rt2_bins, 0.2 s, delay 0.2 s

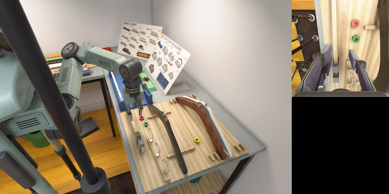R 521 21 122, 1 0 -100, 100 -4 1, 38. Base. Camera 376 -520 681, 27 73 -63, 93 -37 -3

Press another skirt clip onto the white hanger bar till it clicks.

0 123 108 122 128 128 128 174 128 128 128
